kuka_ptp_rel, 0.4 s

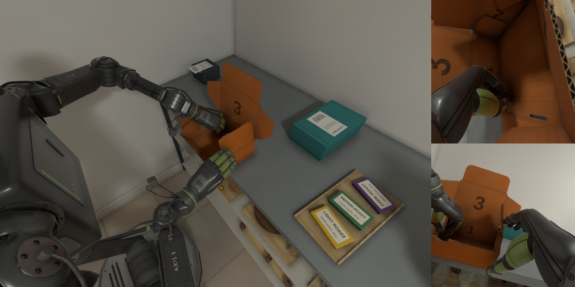R joints 22 46 -68 130 -52 -60 106, 437 -83 900, 73 38 -57, 65 -11 75, 94, tips 15 -7 124, 21 102 125, 4 102 126, -13 102 121, -28 101 104. L joints 75 38 -94 101 40 -47 13, 554 98 839, 41 25 -88, -51 86 1, 0, tips 16 -40 124, 21 -52 124, 5 -52 125, -12 -51 121, -27 -50 109. Torso joints 386. Base. Camera 249 -404 1428, 34 56 -75, 81 -58 -7

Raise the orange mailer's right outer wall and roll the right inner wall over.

R: PTP_REL {A1 3.06, A2 -2.39, A3 0.79, A4 1.81, A5 10.05, A6 -4.12, A7 -6.15}
R: GRIP(92.4)
R: SET_index({index_x 0.2, index_y -1.5, index_z 0.0})
